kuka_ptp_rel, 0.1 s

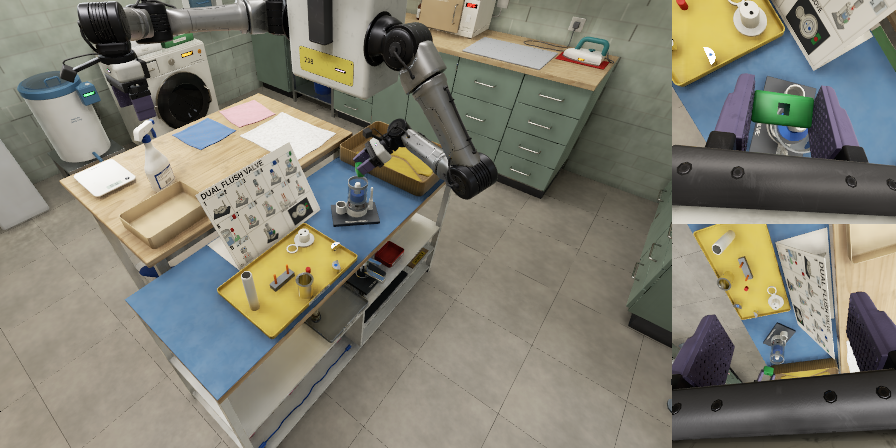R joints 92 28 -75 83 89 -102 -120, 596 -136 621, 4 3 -100, -8 -100 -4, 94. L joints 7 48 -121 135 -65 -76 -100, 39 110 272, 61 -48 -63, -62 -78 0, 45. Torso joints 611. Base. Camera 912 732 1012, -55 -46 -69, -64 77 0

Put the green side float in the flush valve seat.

R: PTP_REL {A1 0.01, A2 -0.02, A3 -0.01, A4 -0.06, A5 -0.03, A6 0.01, A7 -0.05}
L: PTP_REL {A1 -1.35, A2 0.05, A3 -1.02, A4 -2.32, A5 -2.25, A6 0.77, A7 1.14}
L: GRIP(35.6)
